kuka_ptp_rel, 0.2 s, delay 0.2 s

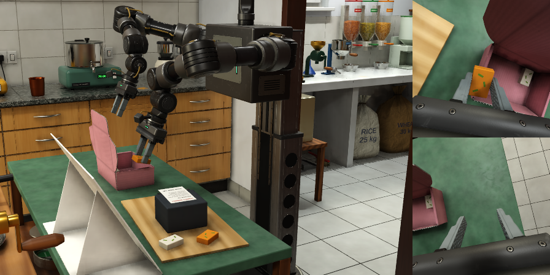R joints 111 39 -120 132 -67 -24 -1, 491 -262 187, 42 0 -91, 0 -100 0, 60. L joints 93 20 -111 111 -65 -26 8, 537 125 107, 38 -7 -92, 15 -98 14, 35. Torso joints 763. Base. Camera 1121 1677 618, -46 -85 -26, -88 47 0

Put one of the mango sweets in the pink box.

R: PTP_REL {A1 -0.02, A2 -0.08, A3 -0.01, A4 0.03, A5 -0.03, A6 -0.05, A7 0.11}
L: PTP_REL {A1 -0.61, A2 -8.13, A3 0.99, A4 -10.91, A5 -2.31, A6 9.26, A7 -4.77}
L: GRIP(30.2)
